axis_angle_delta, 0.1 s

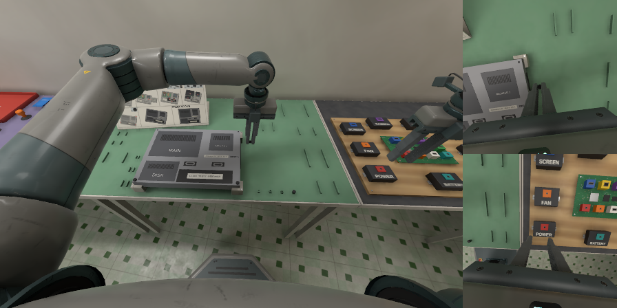R 454 -507 138, 0 0 -100, -10 -100 0, 40. L 567 -59 80, -1 0 -100, -1 -100 0, 9. Base. Camera 130 -1 544, 62 2 -78, 3 -100 0

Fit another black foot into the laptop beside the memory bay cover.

right position: 0.0 0.0 0.0
left position: 5.3 3.3 0.6; rotation: 0.33 -0.93 0.14 0.5; gripper: 0.0
base: 0.0 0.0 0.0
